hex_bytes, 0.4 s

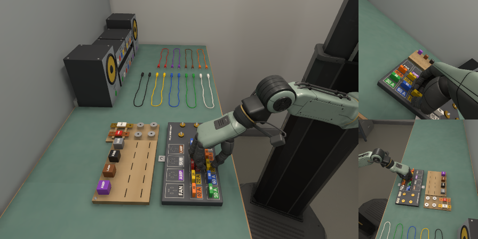R 94 483 391, -5 100 0, -100 -5 -3, 15, tips 20 38 148, 31 74 149, 10 72 148, -13 51 70. Base. Camera 525, 1 63 77, 100 -2 0

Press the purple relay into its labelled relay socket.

801826706800800800D287F280280E8008008007E781880C8017DF84E800800800
